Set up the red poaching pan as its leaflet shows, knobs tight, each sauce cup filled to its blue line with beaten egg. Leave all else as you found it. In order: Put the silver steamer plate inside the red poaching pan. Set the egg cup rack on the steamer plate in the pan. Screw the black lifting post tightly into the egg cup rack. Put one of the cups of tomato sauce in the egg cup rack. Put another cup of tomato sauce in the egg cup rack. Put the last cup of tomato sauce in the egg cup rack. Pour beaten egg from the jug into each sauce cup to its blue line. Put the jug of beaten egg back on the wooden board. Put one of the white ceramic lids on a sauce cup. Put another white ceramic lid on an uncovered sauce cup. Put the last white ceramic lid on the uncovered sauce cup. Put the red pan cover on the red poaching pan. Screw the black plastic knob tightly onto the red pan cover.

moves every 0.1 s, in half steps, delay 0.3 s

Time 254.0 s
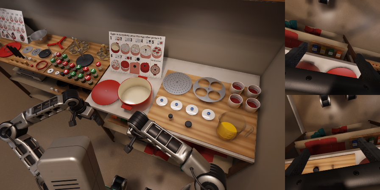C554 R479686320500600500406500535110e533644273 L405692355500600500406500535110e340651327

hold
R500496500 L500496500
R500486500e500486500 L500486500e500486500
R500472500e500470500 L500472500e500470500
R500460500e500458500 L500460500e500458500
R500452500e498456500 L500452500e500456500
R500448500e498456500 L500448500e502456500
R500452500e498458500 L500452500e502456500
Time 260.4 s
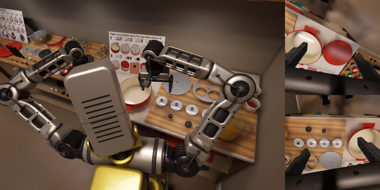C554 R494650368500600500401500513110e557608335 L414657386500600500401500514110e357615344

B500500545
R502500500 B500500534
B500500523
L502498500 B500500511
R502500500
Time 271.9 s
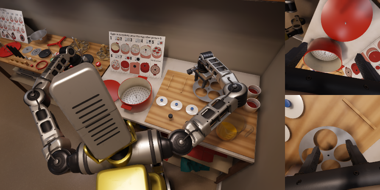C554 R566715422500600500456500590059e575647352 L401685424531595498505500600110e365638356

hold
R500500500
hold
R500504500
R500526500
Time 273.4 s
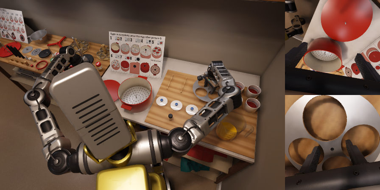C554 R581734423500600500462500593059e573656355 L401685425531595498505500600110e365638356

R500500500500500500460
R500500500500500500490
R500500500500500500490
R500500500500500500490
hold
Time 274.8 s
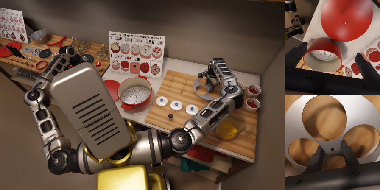C554 R581726423500600500463500593040e574653353 L401685425531595498505500600110e365638356

R411444496
R399464496500498500500
R393482497
R391494496e480480521
R391500496500498502500
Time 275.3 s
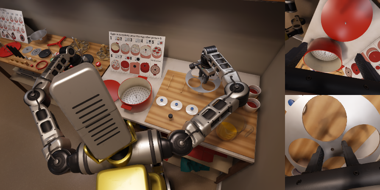C554 R567706422500600500462500593040e575645351 L401685425531595498505500600110e365638356

R391500496
R391500494500498500500
R391498494500498500500
R391498496
R391498496500498502500e448484541
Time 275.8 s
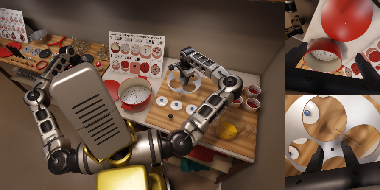C554 R538704421500600500461500592040e569641357 L401685425531595498505500600110e365638356

R391500494e442482540
R391498496500498500500
R391500496
R391500496500498500500
R391500494
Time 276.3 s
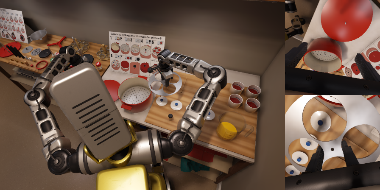C554 R509704420500600500460500592040e557637367 L401685425531595498505500600110e365638356

R391498496502498502500
R391498496e416494525
R395500495500498500500
R411498496
R433498498500498500500
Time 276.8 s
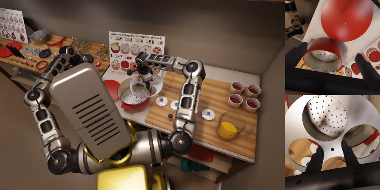C554 R477704418500600500458500591040e537636377 L401685425531595498505500600110e365638356

R465498500
hold
R500500500
hold
R500504500
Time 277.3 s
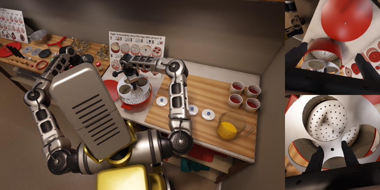C554 R460704418501600500457501590040e520636380 L401685425531595498505500600110e365638356

R500522500
R500546500
R500566500
R502574500
R502560500
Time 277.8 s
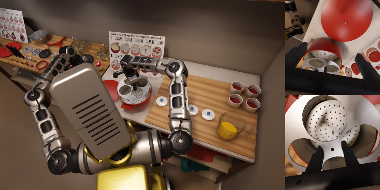C554 R460708418500600500457501590040e520637381 L401685424531595498505500600110e365638356

R500540500
R500522500
R500516500
R500508500
hold
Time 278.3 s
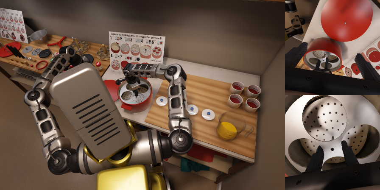C554 R460722418500600500457501590040e519645382 L401685425531595498505500600110e365638356

hold
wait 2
R500522500
R500544498
R500546498
R500530500502500500520e491510502
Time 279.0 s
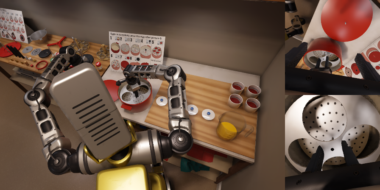C554 R460724418500600500457500590040e518646383 L401685425531595498505500600110e365638356

R500514500
hold
hold
hold
R500500500
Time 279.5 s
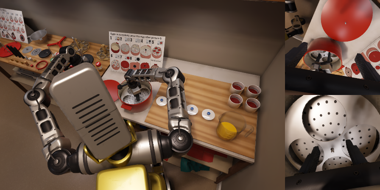C554 R460733417500600500457500590060e517650383 L401685424531595498505500600110e365638356

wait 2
R500472500
R500440500
R502414498
R510406492498496500500
R527410476498490500500
R548426460500482500500
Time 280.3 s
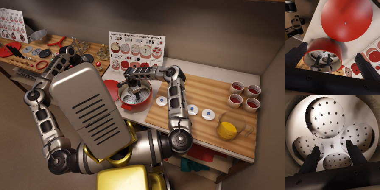C554 R460729418500600500457500590060e518647383 L401685425531595498505500600110e365638356

R565454445500476500500
R577480437498472500500e589474468
R581496434498470500500e590484464
R584502432498470500500
R582506432498470500500
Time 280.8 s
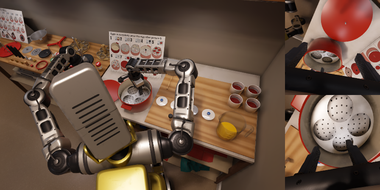C554 R469707410500600501447499585060e532635378 L401685424531595498505500600110e365638356

R582510430498470500490
R582514432500470500500
R582518432500470500500
R581522434498470498500e578524431
R577524437498470498500
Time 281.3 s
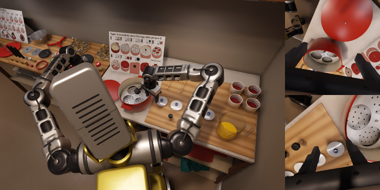C554 R490707392500600500426500567052e556634367 L401685425531595498505500600110e365638356

R562522448498476500500
R548518460498482500500
R526510478
hold
R500500500500500498500
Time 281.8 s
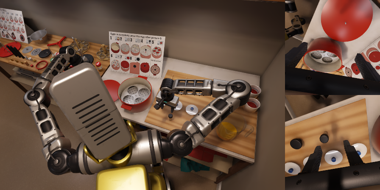C554 R510712376499600500411499546050e576642348 L401685424531595498505500600110e365638356

hold
hold
R500526500
R500550502e500522510
R500560500
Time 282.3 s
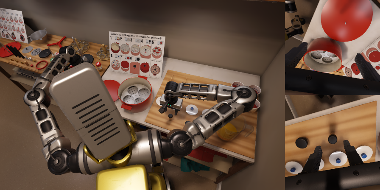C554 R514713373500600500409500542050e579644345 L401685425531595498505500600110e365638356

R500554500
R500542500
R500528500
R500516500
hold
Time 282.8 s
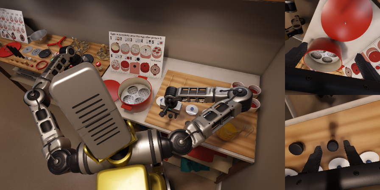C554 R514724373500600500409500542050e578649347 L401685425531595498505500600110e365638356

hold
R500498500500500500460
R500498500500500500460
R500500500500500500460
R500500500500500500490
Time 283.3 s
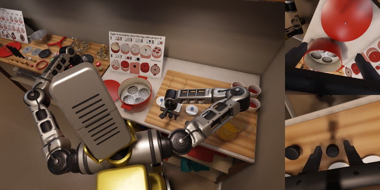C554 R514728373500600500409500542050e577650349 L401685424531595498505500600110e365638356

R500500500500500500490
R500500500500500500490
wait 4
R500468500
R498436502500498500500
R488410508500494500500
R478402518498488500500
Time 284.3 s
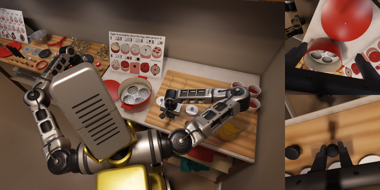C554 R514728373500600500409500542025e577650348 L401685425531595498505500600110e365638356

R461408534498476500500
R443424546500464500500
R428448560500456500500
R418468568500452500500
R414486570500448500500
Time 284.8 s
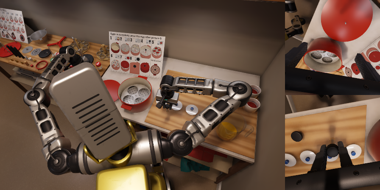C554 R508705378500600500404500529025e575643350 L401685424531595498505500600110e365638356

R414496572502448502500e413488563
R414500572502448502500e410494557
R413500574502446500500e407502552
R413502574502446500500e404508545
R416506572502448500500
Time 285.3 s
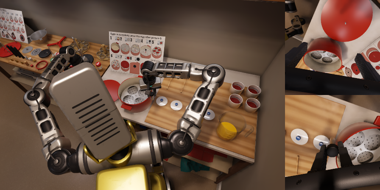C554 R488698394500600499401500489025e555635368 L401685425531595498505500600110e365638356

R423526567502452500500
R435546557502460500500
R459560537502474500500
R485560518
R499540506502498500500
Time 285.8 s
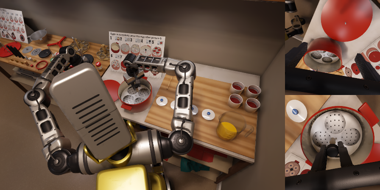C554 R465700412500600499417500444025e529638380 L401685424531595498505500600110e365638356

hold
hold
hold
hold
R502500500
hold
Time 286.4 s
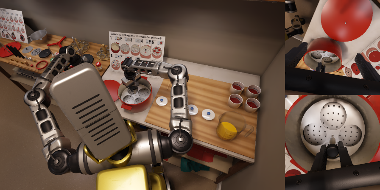C554 R460711417500600500424500435025e522645382 L401685425531595498505500600110e365638356

R502500500
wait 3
R498518500
R498536502
R498536502
R500524500
hold
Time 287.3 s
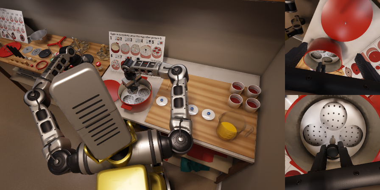C554 R460714417500600500424500435025e522646382 L401685424531595498505500600110e365638356

R500504500
hold
hold
R500506500
R500512500500506500500
R500510500500546500500
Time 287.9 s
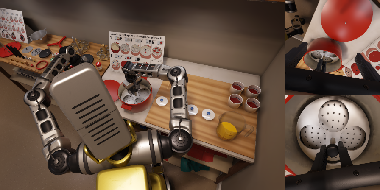C554 R460718418500600500424500435025e521649383 L401685425531595498505500600110e365638356

R500502500500588500500e496490499
R500502500500610500500
R500502500500614500500
R500502500500614500500
R500502500500614500500
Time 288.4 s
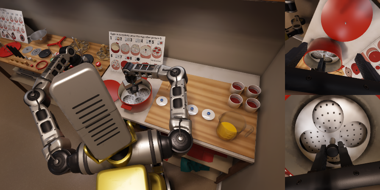C554 R460720418500600500407500462025e521649383 L401685424531595498505500600110e365638356

R500502500500616500500e498488498
R500502500500616500500
R500502500500614500500
R500502500502614500500
R500502500502614500500e494486499
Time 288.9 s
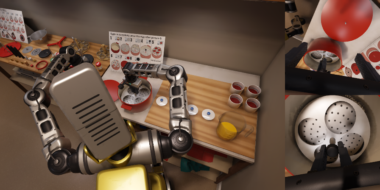C554 R460720418500600500415500553025e520647383 L401685424531595498505500600110e365638356

R500502500500614500500
R500502500500614500500
R500502500500614500500
R500502500500614500500e491480496
R500502500500616500500
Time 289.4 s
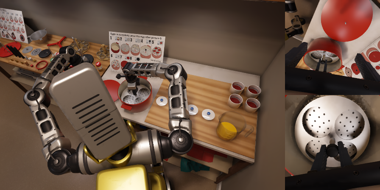C554 R460720417500600500503500600025e519643382 L401685424531595498505500600110e365638356

R500502500500616498500
R500502500500614498500
R500502500500614500500
R500502500500614500500
R500502500500614498500
